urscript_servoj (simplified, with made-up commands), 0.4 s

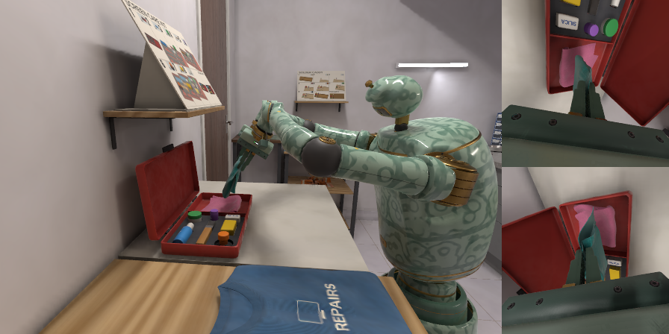R joints 117 25 -76 85 107 -104 -1, 678 -90 197, 50 14 -86, -86 -1 -50, 4. L joints 118 13 -78 81 105 -105 9, 661 3 194, 50 -14 -85, 86 1 51, 4. Torso joints 156. Base. Camera 533 934 427, 10 -96 -24, -99 -10 1
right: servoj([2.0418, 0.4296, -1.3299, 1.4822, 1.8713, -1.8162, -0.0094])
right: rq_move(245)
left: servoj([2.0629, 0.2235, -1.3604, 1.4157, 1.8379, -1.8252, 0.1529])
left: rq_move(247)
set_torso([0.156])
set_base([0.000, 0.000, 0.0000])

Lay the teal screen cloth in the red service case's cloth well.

right: servoj([1.9410, 0.3202, -1.2707, 1.1823, 1.5565, -1.5758, -0.3214])
left: servoj([1.9697, 0.0857, -1.3259, 1.0679, 1.5084, -1.5750, -0.1666])
left: rq_move(246)
set_base([0.000, 0.000, -0.0004])
